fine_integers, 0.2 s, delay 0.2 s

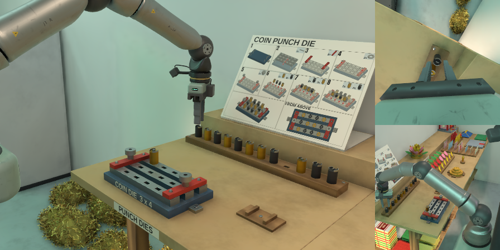R 695 -78 80, 0 0 -100, 87 49 0, 30. Base. Camera -116 -861 405, 67 69 -29, 72 -69 1
69506,-7791,7953,-15859,-27119,-11,2976,0,0,0

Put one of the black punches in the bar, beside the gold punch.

69480,-7806,5547,-15855,-27117,-7,2976,-2,6,0
